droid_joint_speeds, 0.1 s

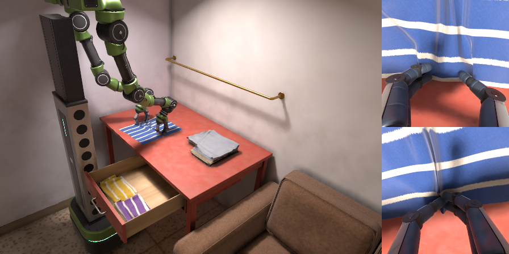R joints -9 11 59 8 -109 12, 422 -154 796, 0 0 -100, 100 -6 0, 0, tips 0 -8 145, 12 3 146, -12 4 146. L joints -19 9 63 13 -107 19, 401 86 798, 3 0 -100, -100 0 -3, 51, tips 0 35 145, 12 -33 147, -12 -33 147. Torso joints 792. Base. Camera -534 -1519 1747, 59 65 -47, 76 -65 4

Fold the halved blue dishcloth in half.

[0.00, 0.00, -0.01, 0.00, 0.00, 0.00, 1.00, 0.000, 0.000, 0.000, 0.000, 0.000, 0.000, 0.000, 0.000, 0.000, -0.01, 0.05, -0.11, 0.00, 0.06, 0.00, 0.59, 0.000, 0.000, 0.000, 0.000, 0.000, 0.000, 0.000, 0.000, 0.000, 0.000, 0.000, 0.000, 0.00]
